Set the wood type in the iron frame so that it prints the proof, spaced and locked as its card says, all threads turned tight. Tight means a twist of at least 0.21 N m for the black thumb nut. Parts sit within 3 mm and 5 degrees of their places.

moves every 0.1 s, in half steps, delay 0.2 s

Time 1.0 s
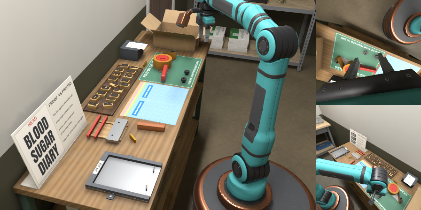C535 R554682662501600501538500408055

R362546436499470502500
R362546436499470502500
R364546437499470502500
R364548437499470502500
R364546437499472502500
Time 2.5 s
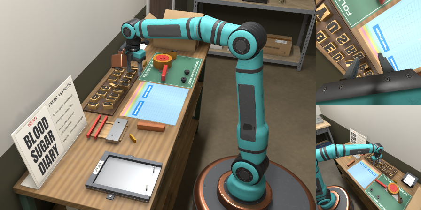C535 R469711623501600500586499448055

R364534437499472502500
R374536442499474502500
R399540452499478502500
R425538466499484502500
R456532480499490502500
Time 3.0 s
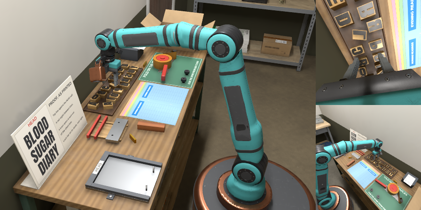C535 R440719610501600500594499467055

R480520490
R496510495
R501502498
R501500498
hold
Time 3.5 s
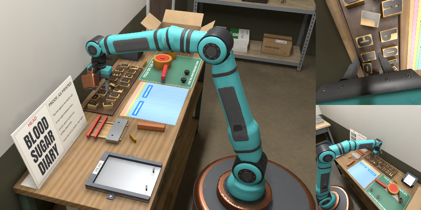C535 R433725606500600500596500473055

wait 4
R503496499
R505494498
hold
R504494497
hold
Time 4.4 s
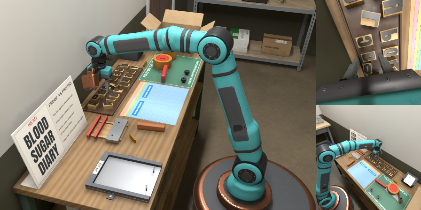C535 R433725606500600500596500473055

hold
R503502495502498501500
R504506493
R504514493
R502518496
R501518498
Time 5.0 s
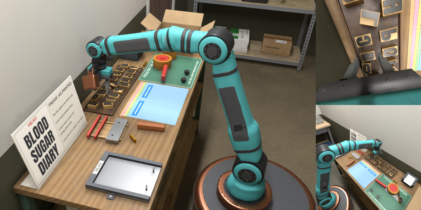C535 R433726606500600500596500473055

R503512499
R504506497
R503500499500500500478
R501498498
hold
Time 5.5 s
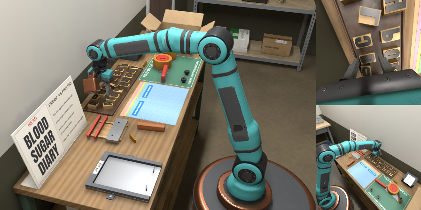C535 R433729605500600501596500473055

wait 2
R503488499
R503478499
R503460499
R503446495
R506432476
